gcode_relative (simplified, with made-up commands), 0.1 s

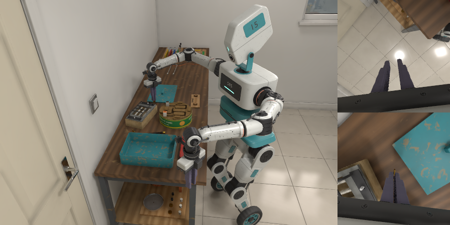R 446 -534 64, 0 0 -100, -96 -27 0, 3. L 586 400 159, 0 0 -100, -91 -41 0, 21. Base. Camera 930 1078 1025, -29 -79 -54, -93 37 -3

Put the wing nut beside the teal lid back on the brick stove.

T1 G91 G1 X7.0 Y3.8 Z20.7 A0.0 B0.0 C0.0 S0.0
